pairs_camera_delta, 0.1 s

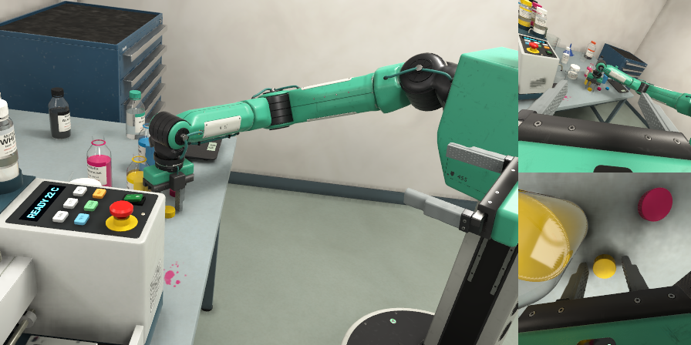R -220 87 1148, -11 88 47, 73 -25 64, 52. L 233 2 624, -74 -32 59, 66 -51 55, 110. Camera 650, 11 -88 -46

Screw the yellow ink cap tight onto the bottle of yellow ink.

R: position x=+0 y=+1 z=+0 grip=-40 | L: position x=+0 y=+0 z=+0 rotation rx=+0.0 ry=+0.0 rz=+0.1
